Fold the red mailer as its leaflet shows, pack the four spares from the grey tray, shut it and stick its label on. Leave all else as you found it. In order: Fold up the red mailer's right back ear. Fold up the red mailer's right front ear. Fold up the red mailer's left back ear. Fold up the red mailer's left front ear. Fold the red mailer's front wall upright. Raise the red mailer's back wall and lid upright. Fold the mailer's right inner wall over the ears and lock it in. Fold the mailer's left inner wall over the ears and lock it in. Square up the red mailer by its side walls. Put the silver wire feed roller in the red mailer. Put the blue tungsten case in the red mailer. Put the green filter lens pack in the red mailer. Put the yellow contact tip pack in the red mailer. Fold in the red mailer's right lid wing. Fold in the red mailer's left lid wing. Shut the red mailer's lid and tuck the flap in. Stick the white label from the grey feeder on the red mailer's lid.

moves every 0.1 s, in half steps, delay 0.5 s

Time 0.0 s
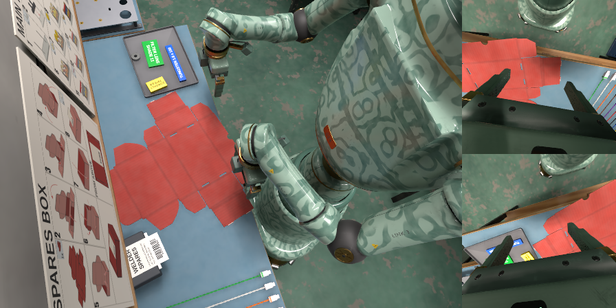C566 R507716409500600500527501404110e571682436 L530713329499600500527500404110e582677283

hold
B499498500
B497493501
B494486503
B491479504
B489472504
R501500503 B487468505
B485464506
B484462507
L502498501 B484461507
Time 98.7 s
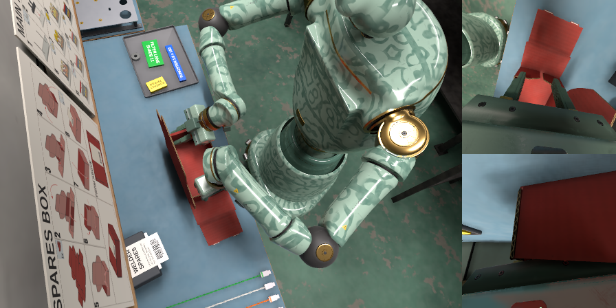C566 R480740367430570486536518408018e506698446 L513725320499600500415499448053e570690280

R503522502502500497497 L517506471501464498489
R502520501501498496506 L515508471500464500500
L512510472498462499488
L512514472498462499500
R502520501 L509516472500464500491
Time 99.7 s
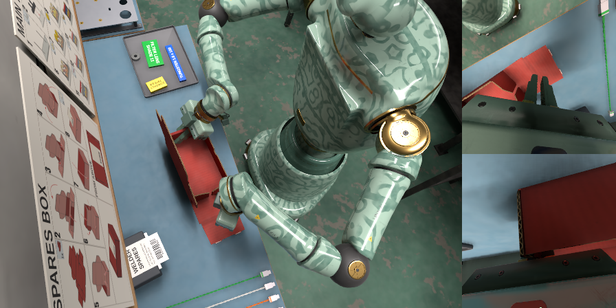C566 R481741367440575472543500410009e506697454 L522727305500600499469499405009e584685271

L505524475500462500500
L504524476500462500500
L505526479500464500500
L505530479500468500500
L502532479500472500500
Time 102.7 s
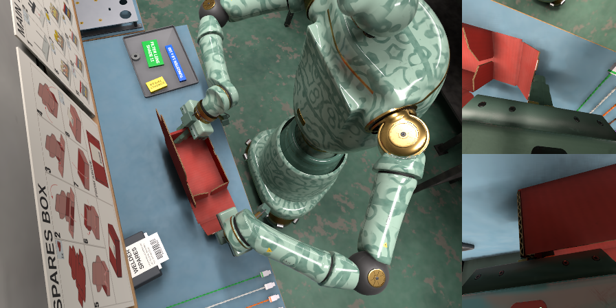C566 R481741367440575473542500409009e506697454 L522734296491598519542521412000e595687267

L474458531504496522500
L467464535506494531540
L464480539506494531527
L465492541503494528516
L465498544496492524500
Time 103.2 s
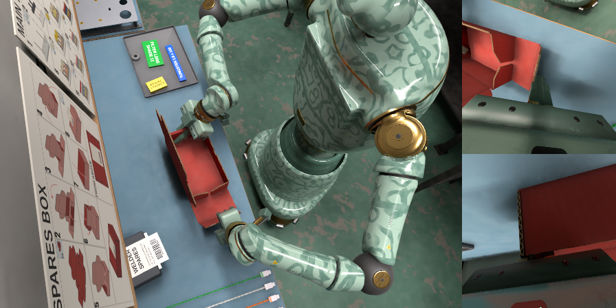C566 R481741367440575473542500409009e506697454 L518735303478589540537545419000e600692268

L465500544489492519493
L468502541479490517500
L471502536471488514495
L475504529466488511500
L478510522464488507500
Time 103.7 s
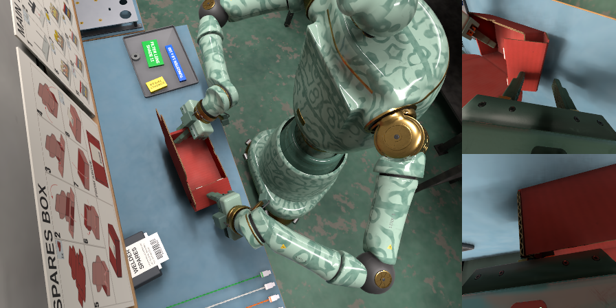C566 R481741367440575472542500409009e506697454 L510728314455579541528556422056e602695268

L483516510463488504500
L489520502464488503500
L494524498463488501500
L495526497463488501490
L497526493462488499491
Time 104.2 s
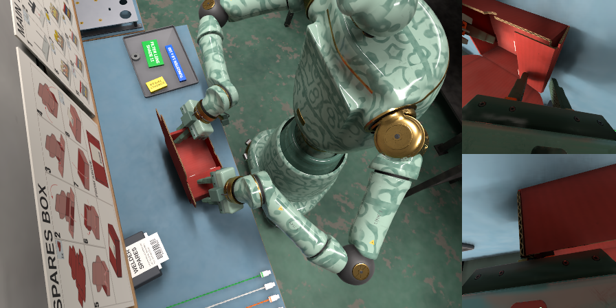C566 R481741367440575472542500409009e506697454 L503728323441579517530540413044e594700273

L499524490462488499490
L502518487463488497492
L503512481463488497500
L502508479466488497500
L498506477469488496500
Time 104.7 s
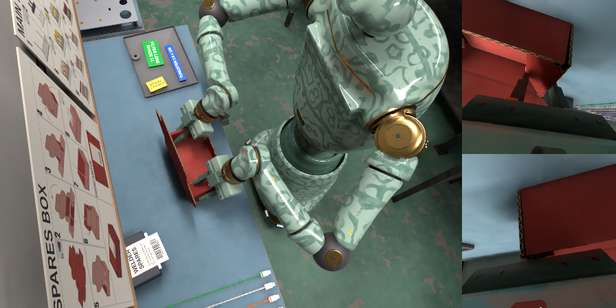C566 R481741367440575472542500409009e506697454 L501734324439578483539510409034e583705281

R503518499 L498508482481492497500
L497508486491496499490
hold
hold
hold
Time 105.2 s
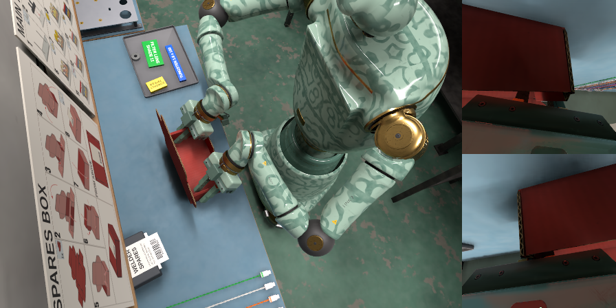C566 R481741367440575472542500409009e506697454 L501737321444568453549481415028e576710289

L495508489497494501494
hold
hold
L494508491496496499500
hold
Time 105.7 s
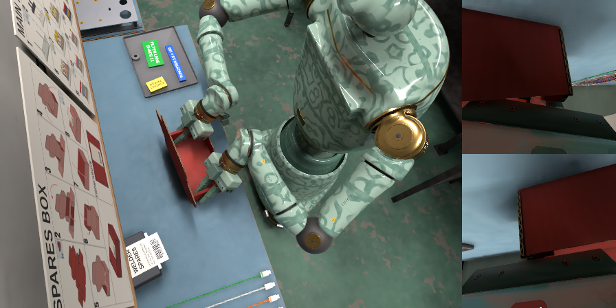C566 R481741367440575472542500409009e506697454 L502737320445566449549476416023e575711291

hold
hold
hold
hold
hold
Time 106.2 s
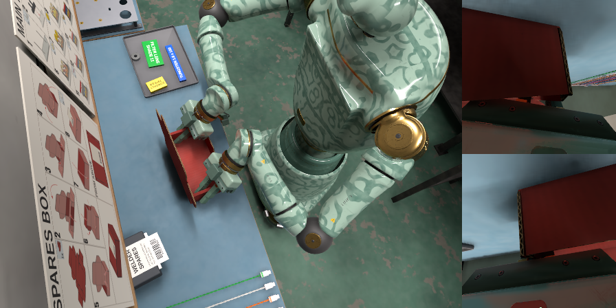C566 R481741367440575472542500409009e506697454 L502737319446567449549476416022e575711291

hold
hold
hold
L494512494496496502508
L495526489
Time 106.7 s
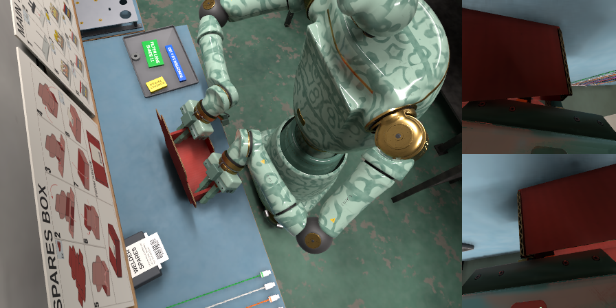C566 R481741367440575472542500409009e506697454 L502737319446567449549476416022e575711291

L497534491
L497534491498496499508
L498530492498496496500
L498528492497496498508
L498530492
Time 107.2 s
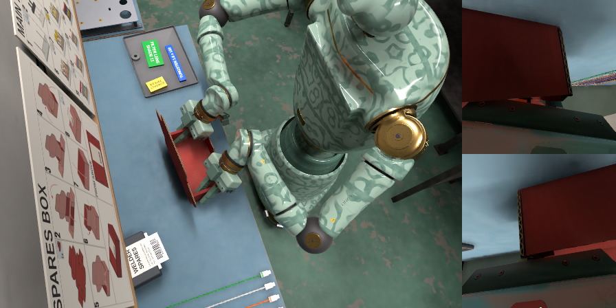C566 R481741367440575472542500409009e506697454 L502737319445566448550476417023e575711291

L497530493
L497530493
L497530493500498500508
hold
hold
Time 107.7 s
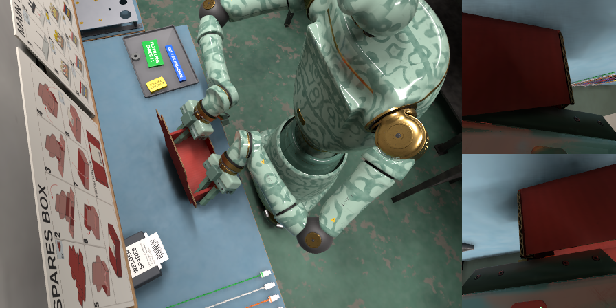C566 R481741367440575472542500409009e506697454 L502738319446566448550476417025e576712291

hold
hold
hold
L497532493
L497536493
